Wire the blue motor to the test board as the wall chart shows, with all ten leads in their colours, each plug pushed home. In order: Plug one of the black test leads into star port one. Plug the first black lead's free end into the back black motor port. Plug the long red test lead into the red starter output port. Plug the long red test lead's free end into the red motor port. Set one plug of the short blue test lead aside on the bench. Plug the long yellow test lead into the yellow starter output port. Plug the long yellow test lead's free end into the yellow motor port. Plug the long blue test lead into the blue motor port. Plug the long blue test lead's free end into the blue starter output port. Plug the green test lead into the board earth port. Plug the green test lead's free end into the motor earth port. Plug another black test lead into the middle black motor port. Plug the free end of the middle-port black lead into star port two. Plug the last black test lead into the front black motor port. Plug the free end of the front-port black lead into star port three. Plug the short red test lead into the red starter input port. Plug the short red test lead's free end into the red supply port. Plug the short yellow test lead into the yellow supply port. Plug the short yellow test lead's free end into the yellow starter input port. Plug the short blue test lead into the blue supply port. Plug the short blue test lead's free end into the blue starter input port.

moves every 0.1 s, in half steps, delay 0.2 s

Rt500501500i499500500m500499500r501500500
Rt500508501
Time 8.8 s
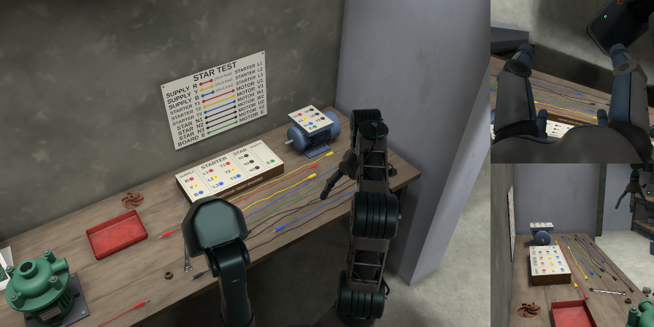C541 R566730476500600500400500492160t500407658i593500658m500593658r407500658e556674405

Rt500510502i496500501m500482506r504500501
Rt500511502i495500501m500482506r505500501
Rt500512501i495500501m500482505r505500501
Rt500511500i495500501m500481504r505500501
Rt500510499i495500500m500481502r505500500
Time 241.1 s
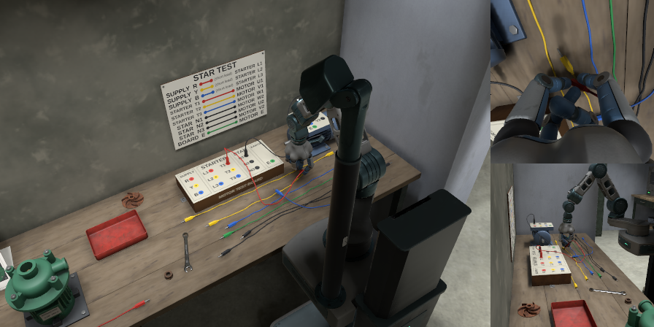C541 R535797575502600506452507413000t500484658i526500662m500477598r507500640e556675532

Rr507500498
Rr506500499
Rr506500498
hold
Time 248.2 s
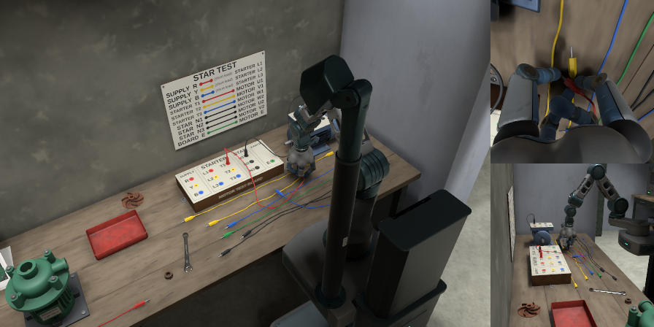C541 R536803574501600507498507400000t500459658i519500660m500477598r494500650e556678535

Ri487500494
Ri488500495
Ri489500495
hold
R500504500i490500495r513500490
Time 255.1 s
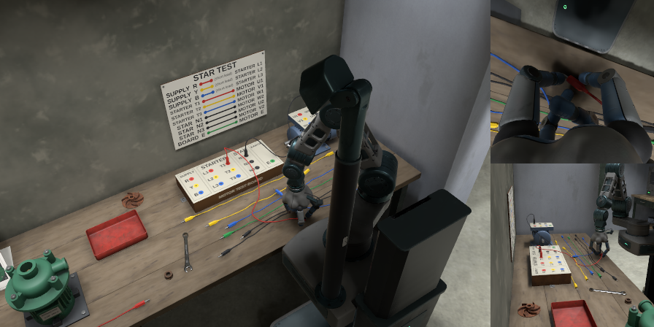C541 R530803517509600501401509494000t500466655i529500659m500477598r489500652e554673506

Rt500501501r495500501
hold
Rr499500501
Rr500500502
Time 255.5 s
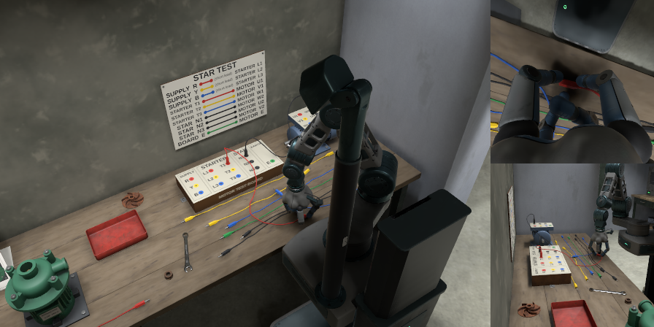C541 R530803517509600501401509494000t500465657i523500657m500477598r479500654e554673506

Rr500500502
R500498500499498502500
R500486500499494504500
R499470502499488507500
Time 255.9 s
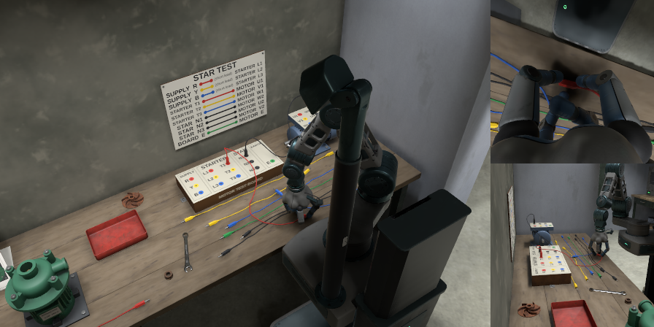C541 R530803517509600501401509494000t500465657i523500657m500477598r478500656e554673506

R493456505498484509500e554482482
R485450511497484510500
R483456512498488509500r500500501
R483468512499492504500
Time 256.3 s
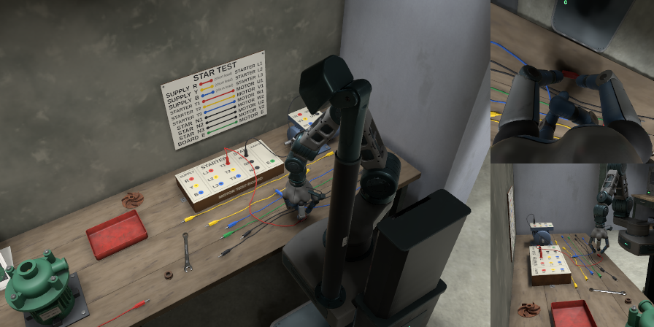C541 R529796518503600500401503485000t500465657i523500657m500477598r478500657e561670504

R489484507
R496496502500498500500
hold
R500500500
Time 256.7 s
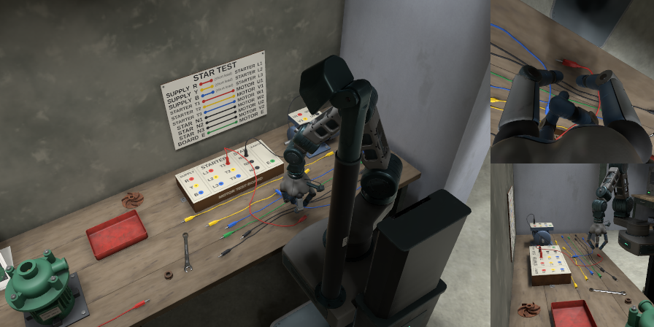C541 R526790520500600499402500480000t500465657i523500657m500477598r478500657e567668502

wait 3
Ri497500500r502500500
hold
Ri498500500
hold
hold
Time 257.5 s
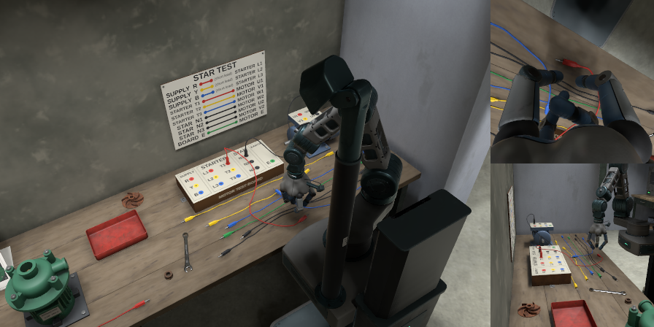C541 R526790520500600500402500479000t500465657i521500657m500477598r479500658e567668502

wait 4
R503504497501494498500
R507508495501484498500
R511514493503474497500
R515516492503468497500
R515518489503466497500
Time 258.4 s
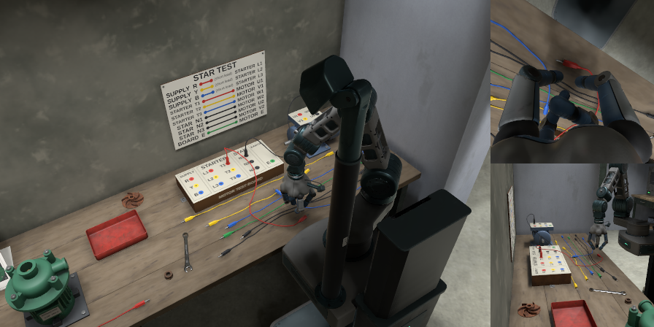C541 R527791519501600500403501474000t500465657i520500657m500477598r480500657e566668502

R515518489502464494500
R515520489502464494500e488508493
R513522490502466494500e491512489
R512528492503476497500
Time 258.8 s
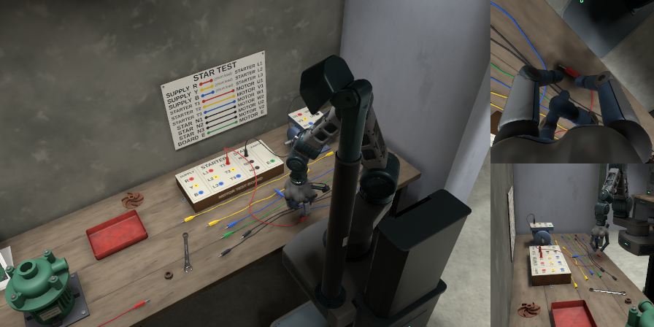C541 R530795517503600502413504451000t500465657i520500657m500477598r480500657e564669502

R505534497501486498500
R501528498
R501520498
R501514498
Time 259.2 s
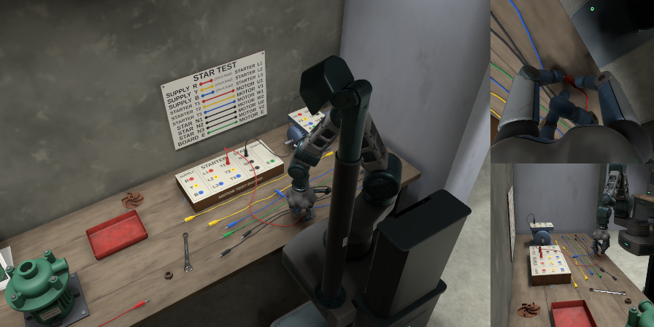C541 R532801516506600505424507435000t500465657i520500657m500477598r480500657e559672502

R500512500
Rt500500501
Rt500500502
Rt500499503
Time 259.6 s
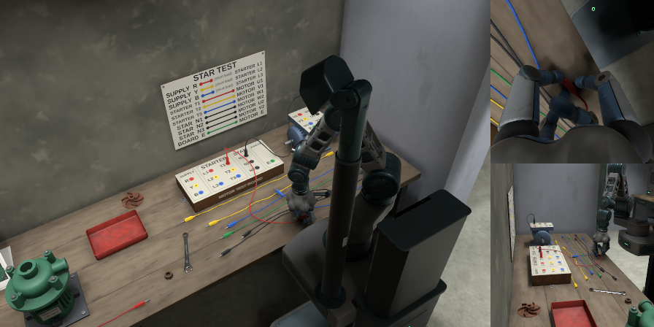C541 R532804516506600505424508435000t500466656i520500657m500477598r480500657e557673502

R498508499t500499503
Rt500497503
hold
Rt500492501i496500500r507500500
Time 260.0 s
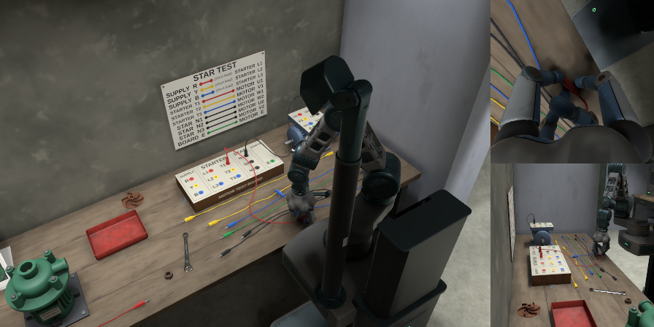C541 R532804516507600506424509435000t500466658i520500657m500477598r480500657e556673502

Rt500488500r516500492
Rt500486500r516500492
Rt500491499i498500501r515500491
Rt500502499i497500501r515500490
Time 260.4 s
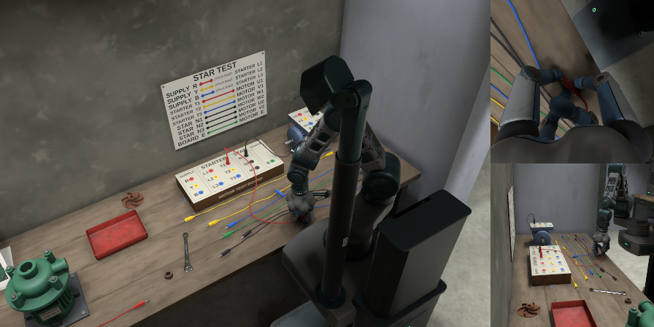C541 R532804515507600506424509435000t500460659i517500657m500477598r486500656e556673502

Rt500508499i494500500
Rt500509500i493500500r515500490
Ri492500499r514500490
Ri491500498r514500490
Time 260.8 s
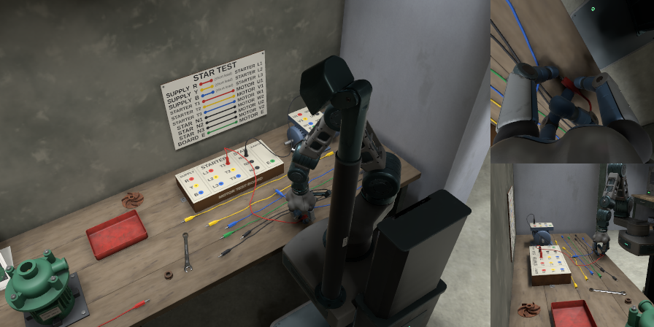C541 R532804516506600504424507435001t500456658i518500658m500477598r492500652e557673503

Ri489500496
Rt500502500i488500494
Ri490500494
Rt500503500
